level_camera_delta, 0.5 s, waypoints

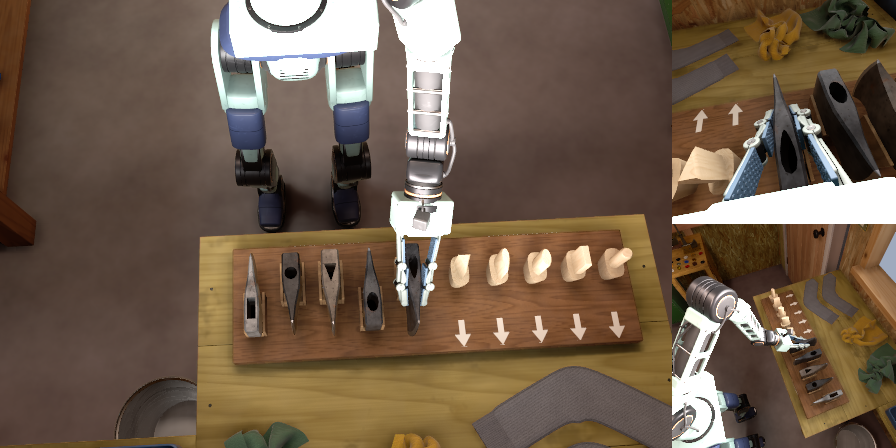R 136 1163 299, -5 65 -76, -99 -14 -5, 25. Base. Camera 1262, 0 94 35, 100 0 0

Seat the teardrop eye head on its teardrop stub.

R510488501498499526475 B500500500
